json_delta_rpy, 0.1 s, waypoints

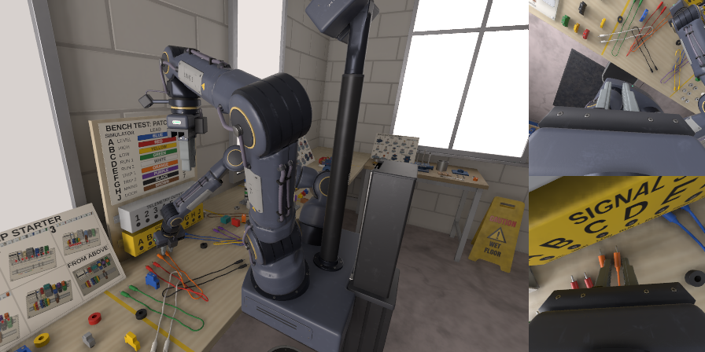R 614 78 28, 40 -13 -91, -30 -95 1, 20. L 277 249 500, 0 0 -100, 44 -90 0, 20. Base. Camera -181 680 679, 47 -82 -32, -86 -51 4

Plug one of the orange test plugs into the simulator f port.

{"right": {"position": {"x": 5.7, "y": -1.6, "z": -12.9}, "rotation": {"roll": 0.2, "pitch": 0.1, "yaw": 0.1}}, "left": {"position": {"x": 0.3, "y": 0.0, "z": -0.1}, "rotation": {"roll": -0.1, "pitch": -0.1, "yaw": -0.9}}, "base": {"forward": 0.6, "left": -0.1, "turn_left": 0.0}}
